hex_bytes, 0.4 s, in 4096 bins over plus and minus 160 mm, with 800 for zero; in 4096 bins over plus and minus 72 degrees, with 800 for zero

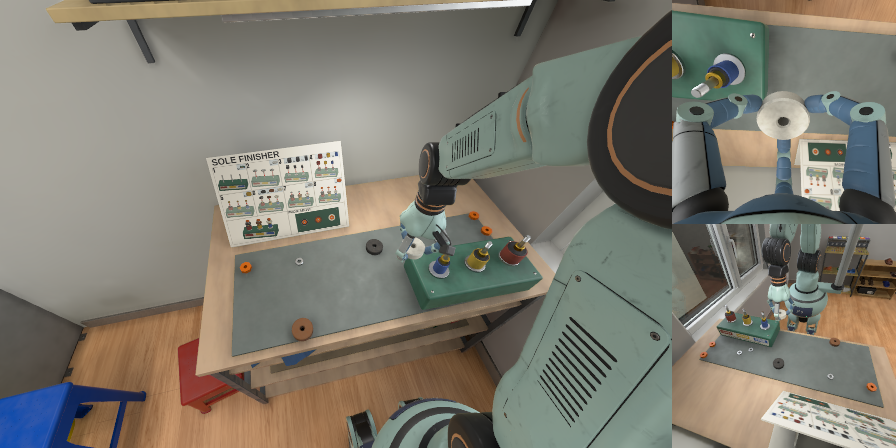R 187 525 368, -1 100 0, -97 -1 23, 52, tips 0 -35 140, 29 17 139, -29 16 139. Base. Camera 1534, 0 76 65, 100 0 0

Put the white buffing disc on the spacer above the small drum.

6E743B6D87FE7FE7D3BDA800800800800800800800800800800800800
